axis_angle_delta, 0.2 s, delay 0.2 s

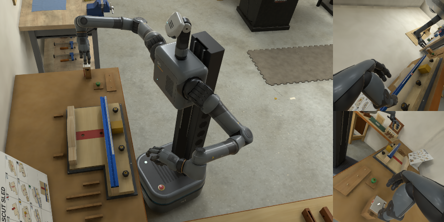R 369 -547 154, 1 -4 -100, 30 95 -3, 64, tips 17 7 124, 27 87 125, 6 88 125, -13 40 67. L 368 343 206, 38 -55 -74, -43 61 -67, 49, tips 17 -14 123, 27 -79 124, 6 -79 124, -13 -40 67. Base. Camera 848 1089 1454, -39 -57 -72, -87 49 8

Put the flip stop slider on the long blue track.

right position: 0.1 -0.2 -1.6; rotation: -0.37 0.64 0.67 0.3; gripper: 6.4; thumb: 0.0 0.0 0.0; index: 0.0 0.0 0.0; ring: 0.0 0.0 0.0
left gripper: 4.9; thumb: 0.0 0.0 0.0; index: 0.0 0.1 0.0; middle: 0.0 0.0 0.0; ring: 0.0 0.0 0.0
base: 0.0 0.0 0.0
